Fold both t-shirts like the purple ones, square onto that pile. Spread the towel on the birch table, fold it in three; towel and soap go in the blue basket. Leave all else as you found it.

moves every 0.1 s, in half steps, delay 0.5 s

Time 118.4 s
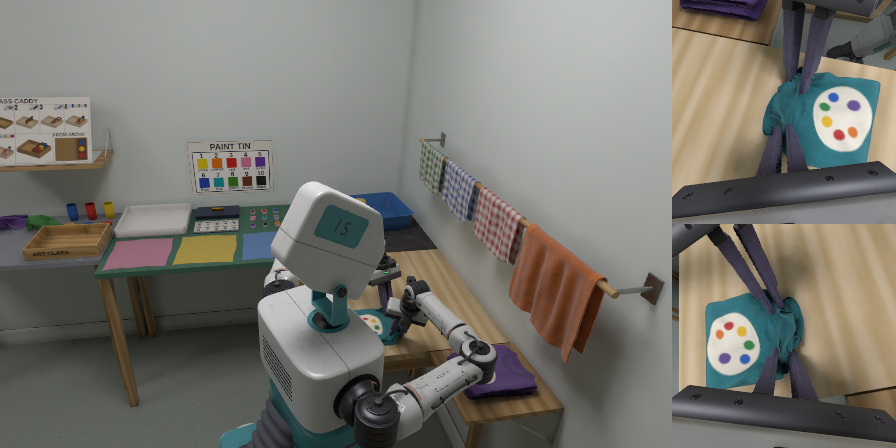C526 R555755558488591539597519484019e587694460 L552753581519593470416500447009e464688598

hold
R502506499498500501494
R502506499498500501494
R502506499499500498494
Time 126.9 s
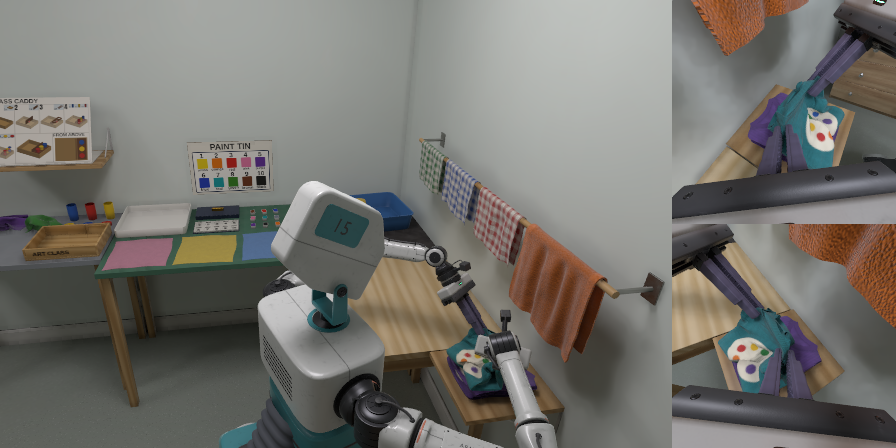C526 R622728500532571563589500455010e594693384 L617728527551570451432499427009e510684583

R527526501 L524528513
R526524499 L522528513
R523524499 L520526512
R520524499 L518524511
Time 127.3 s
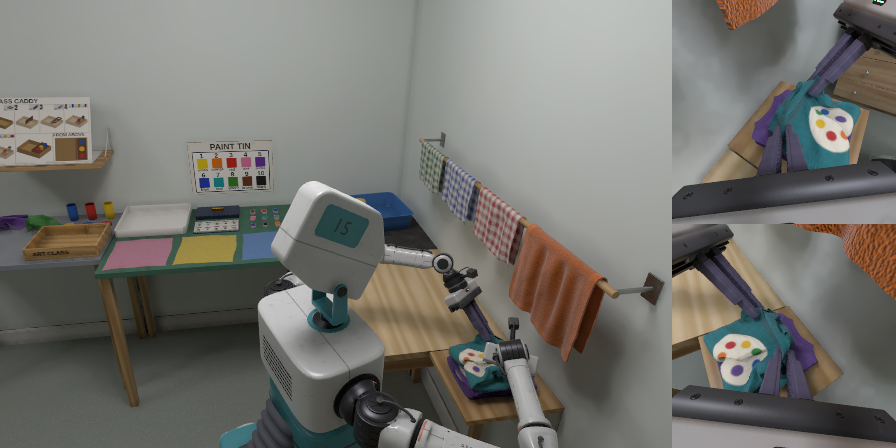C526 R628734501531571563589500455010e595695385 L623734528551570451432499427009e515688579

R516522497 L513522512
R509514495 L506516510503498500500
hold
R505510493 L502508509
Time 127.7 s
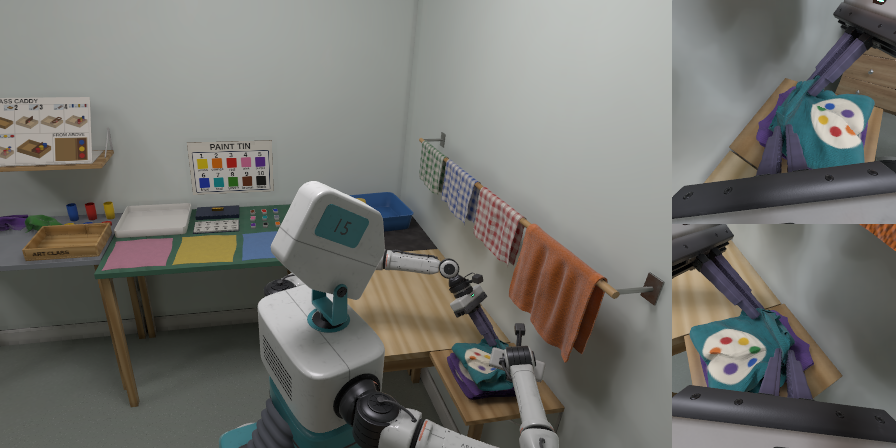C526 R633739502531571563590500455010e595697386 L628739529551570451432499427009e519692575

hold
hold
hold
R505506493497504500510 L502504509503498500508
